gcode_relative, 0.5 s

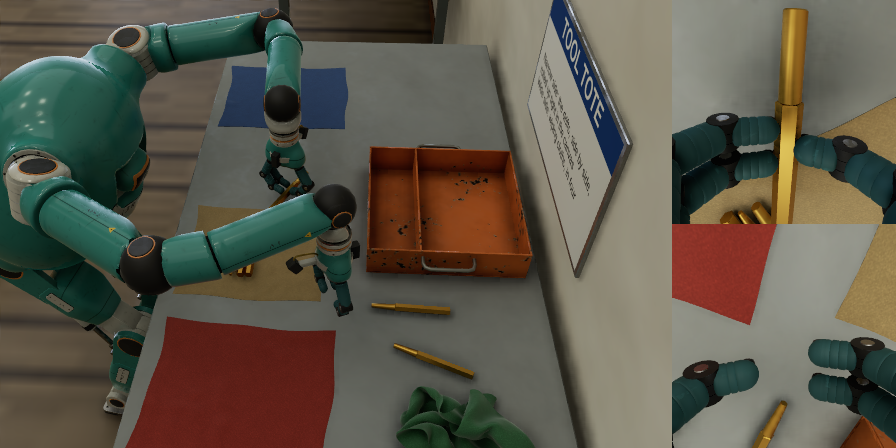R 639 -275 60, -1 0 -100, -50 87 0, 28, tips 0 -23 130, 12 22 131, -12 22 131. L 492 20 36, 0 0 -100, 93 -38 0, 8, tips 0 14 130, 12 -11 131, -12 -11 131. Base. Camera 760 -1021 1022, -11 69 -71, 99 15 0

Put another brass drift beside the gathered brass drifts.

T1 G91 G1 X0.0 Y0.0 Z0.0 A0.0 B0.0 C0.0 S28.1
T2 G91 G1 X-12.3 Y-63.7 Z-0.5 A-0.1 B0.1 C12.1 S0.0
